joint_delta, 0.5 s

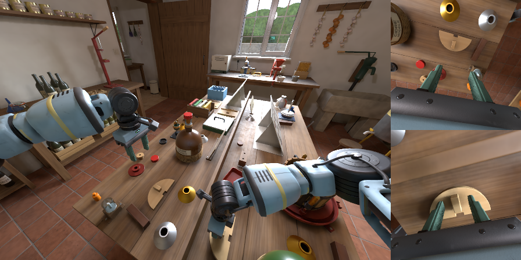R joints 102 25 -113 113 -108 69 29, 369 -83 56, 0 0 -100, 90 -44 1, 50. L joints 115 39 -89 91 94 -94 -63, 534 213 281, 0 0 -100, -91 42 0, 56. Torso joints 460. Base. Camera 168 0 635, 83 0 -56, 0 -100 0

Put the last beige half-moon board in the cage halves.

R479487481475478478504500 B500500500
